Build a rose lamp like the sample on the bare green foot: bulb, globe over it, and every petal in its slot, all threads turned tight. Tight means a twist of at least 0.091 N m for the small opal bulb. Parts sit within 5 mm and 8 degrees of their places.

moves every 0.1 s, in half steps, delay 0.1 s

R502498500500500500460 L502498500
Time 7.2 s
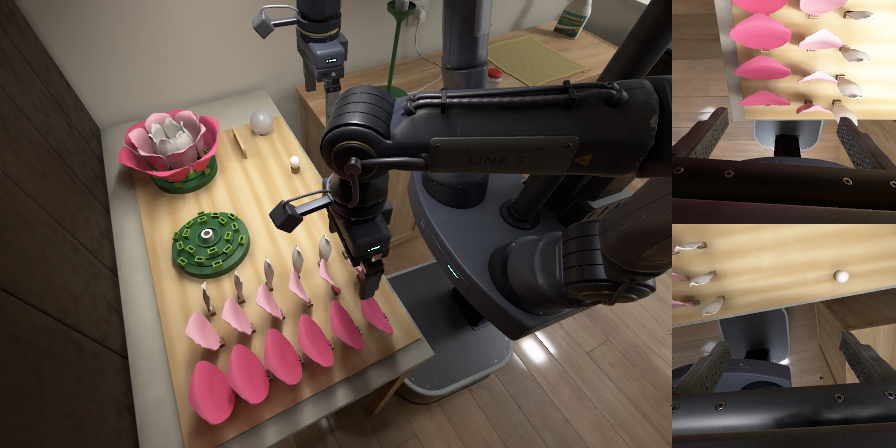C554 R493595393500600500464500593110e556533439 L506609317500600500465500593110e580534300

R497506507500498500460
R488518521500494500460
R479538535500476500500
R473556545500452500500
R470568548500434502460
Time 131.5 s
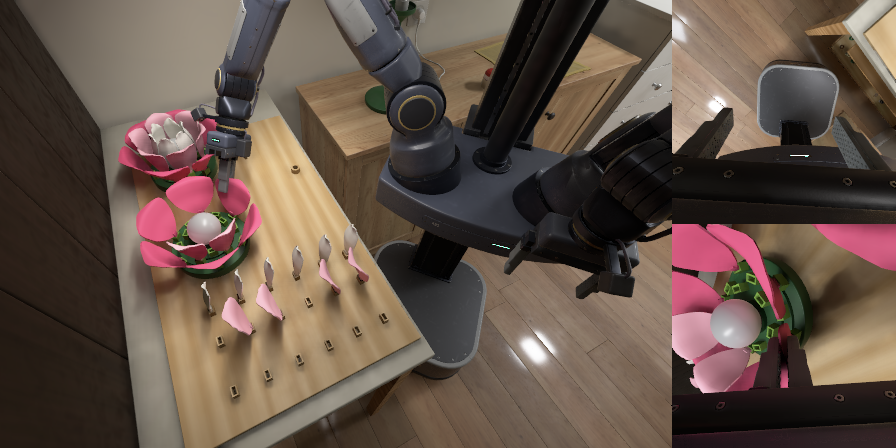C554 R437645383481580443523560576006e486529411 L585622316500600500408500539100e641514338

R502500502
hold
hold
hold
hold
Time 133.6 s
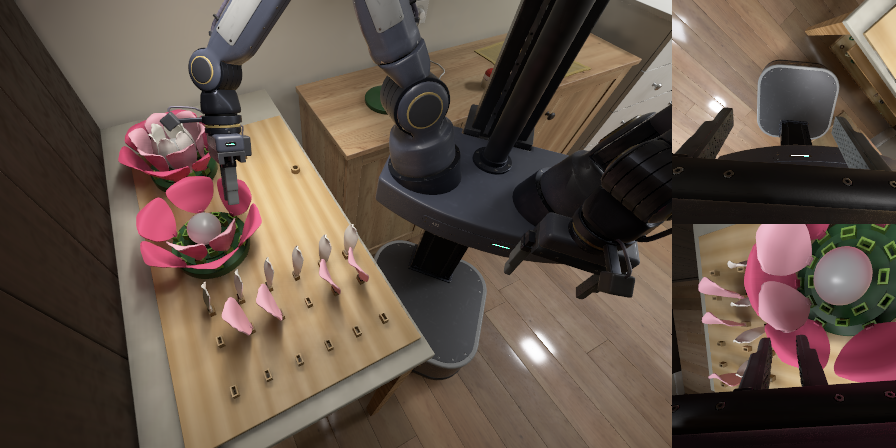C554 R449627360502584446454549574024e499520407 L585622315500600500408500539100e641514338

R534484415495424522500
R535490417492426520500
R536502414490424519500
R535520418487428517500
R532552440488442513500
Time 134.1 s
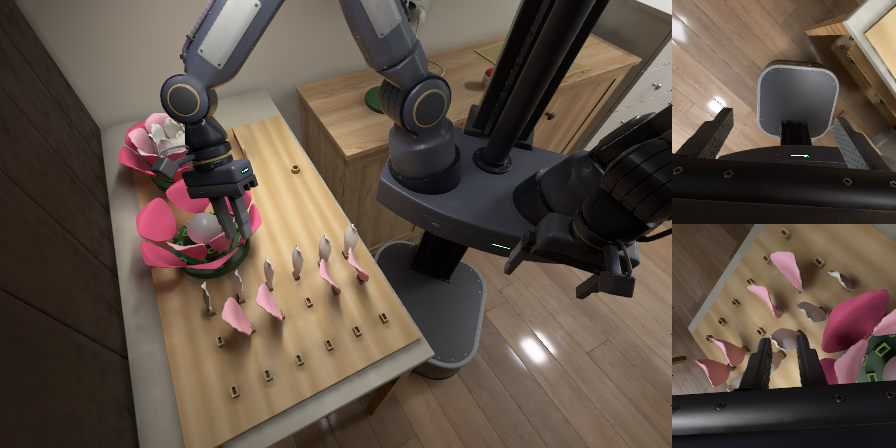C554 R459624334523585453408535516024e492524401 L585622315500600500408500539100e641514338

R525576464490460510500
R518568480493480506500
R515546484
R508522492500500500500
hold
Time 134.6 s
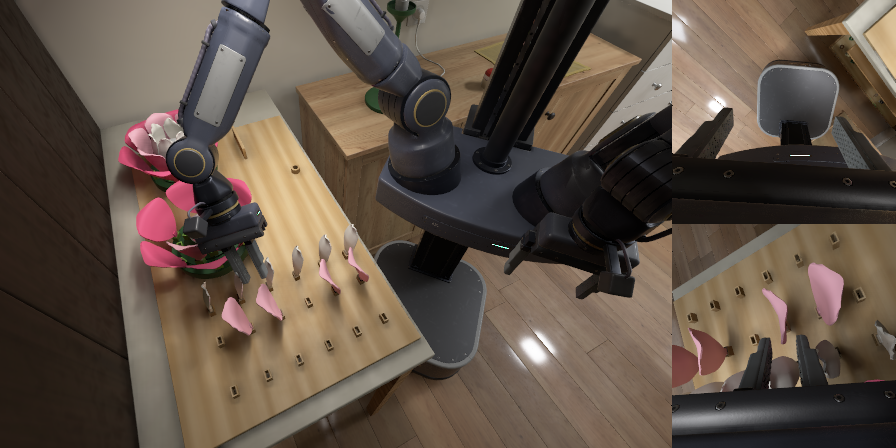C554 R465639324532584456405527483024e480534393 L585622316500600500408500539100e641514338

hold
hold
hold
R507510496
R514522491
R517534486
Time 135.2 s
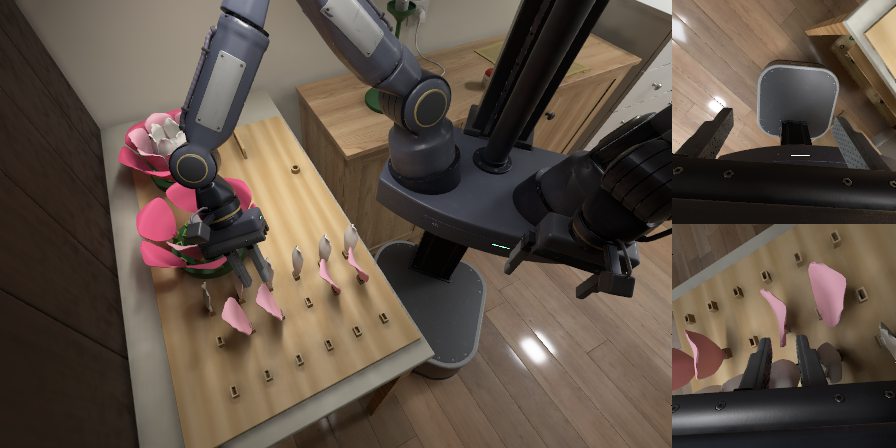C554 R465641323532584456405528483024e479535392 L585622316500600500408500539100e641514338

R517536484
R515530484
R510518490500500500497
R507508494
hold
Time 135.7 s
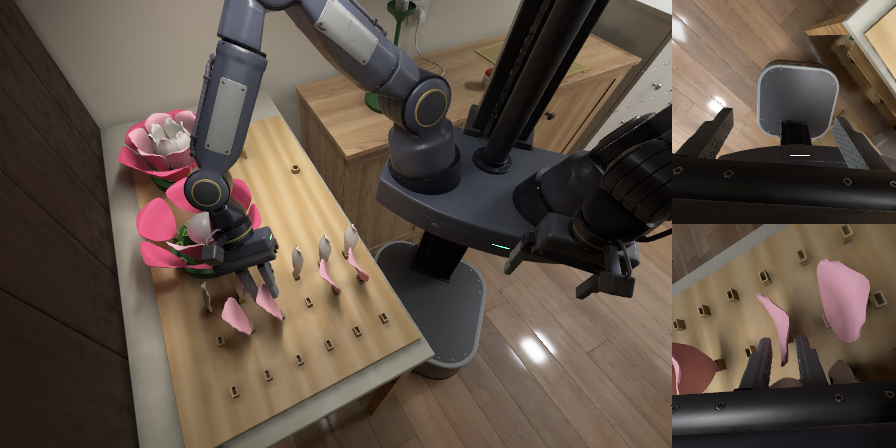C554 R469649319533584456406528483024e475540388 L585622315500600500408500539100e641514338

hold
R500498502500502502497
hold
R502498502500500500497
hold
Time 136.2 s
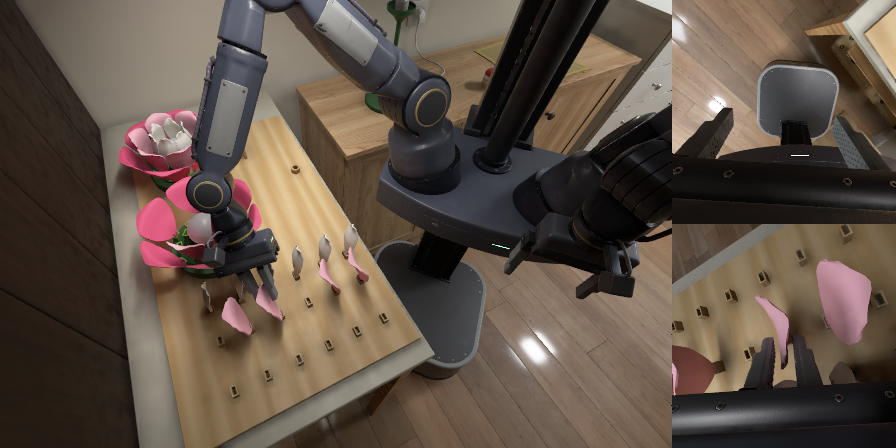C554 R469649319532584456405527484018e475540388 L585622315500600500408500539100e641514338

R502498502500500500497
hold
R502498502498500500497
hold
R502498500500500500497
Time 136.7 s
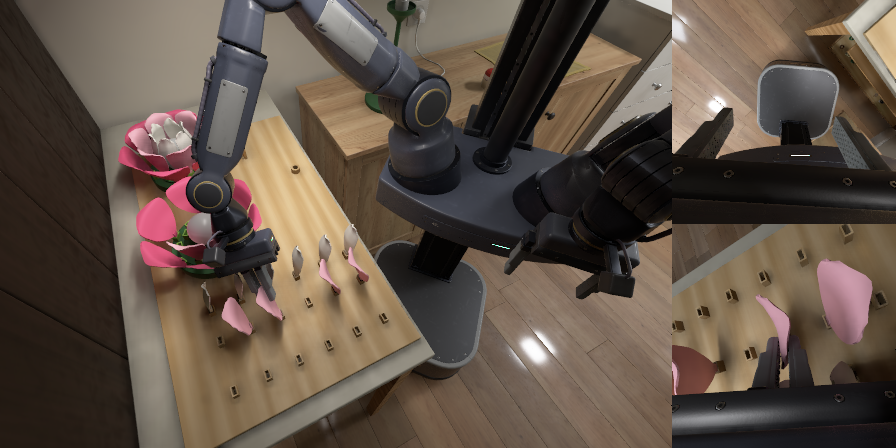C554 R469649319532584456405528483008e475540388 L585622315500600500408500539100e641514338

hold
hold
hold
R502496502
R502486502500500500507
R502474502
